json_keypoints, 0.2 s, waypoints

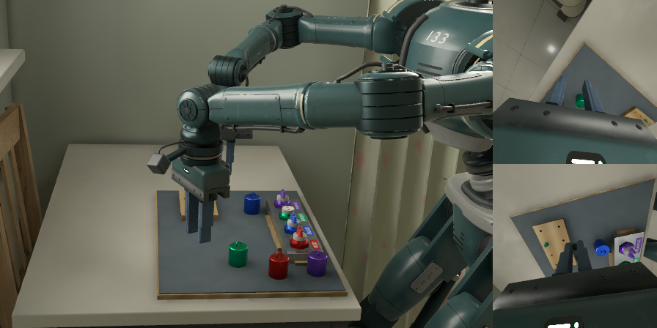R 464 -154 90, 0 0 -100, -100 1 0, 10. L 541 210 116, 0 0 -100, 41 -91 0, 31. Base. Camera 625 1305 622, -13 -93 -33, -99 12 5
{"right": {"points": [464.7, -153.7, 210.2, 479.5, -153.8, 90.1, 449.2, -153.6, 90.2]}, "left": {"points": [541.1, 209.6, 236.3, 551.7, 186.3, 116.3, 530.6, 232.9, 116.3]}, "base": [0.0, 0.0, 0.000]}

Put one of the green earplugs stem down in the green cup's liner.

{"right": {"points": [426.6, -114.4, 215.3, 439.9, -114.3, 95.2, 411.8, -114.4, 95.4]}, "left": {"points": [541.1, 209.6, 235.9, 551.9, 186.4, 115.9, 530.5, 232.8, 115.8]}, "base": [-0.7, -0.1, 0.000]}
